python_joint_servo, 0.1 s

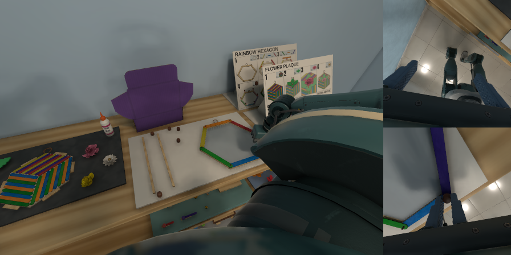R joints 73 114 -102 118 -97 62 -129, 211 -515 41, 0 0 -100, -71 -70 0, 16. L joints -13 127 45 132 -45 85 -121, 275 220 332, 0 0 -100, 0 -100 0, 110. Torso joints 410. Base. Head -41 42. Camera 91 -54 525, 56 -49 -67, -66 -75 0
right.servo_j([1.270, 1.986, -1.789, 2.059, -1.698, 1.076, -2.254])
right.gripper.move(0.016)
left.servo_j([-0.228, 2.210, 0.793, 2.302, -0.792, 1.479, -2.115])
left.gripper.move(0.110)
torso.move(0.410)
base.move(0.000, 0.000, 0.000)
head.move(-0.721, 0.736)

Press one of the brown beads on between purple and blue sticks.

right.servo_j([1.262, 1.966, -1.814, 2.041, -1.706, 1.045, -2.250])
right.gripper.move(0.000)
left.servo_j([-0.232, 2.218, 0.796, 2.298, -0.789, 1.476, -2.114])
